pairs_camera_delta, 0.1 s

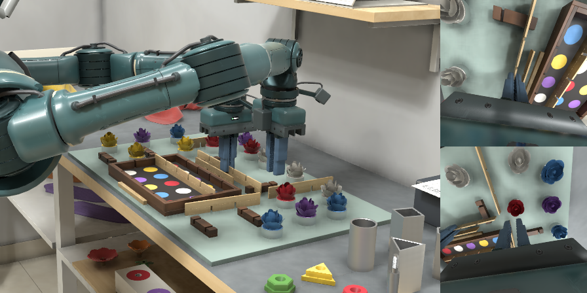R 104 38 1369, -3 96 29, 48 26 -84, 13. L 15 39 1528, -2 96 29, -86 13 -50, 2. Base. Camera 514, 2 -96 -29

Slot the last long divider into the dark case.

L: position x=+0 y=-5 z=-2 grip=-2
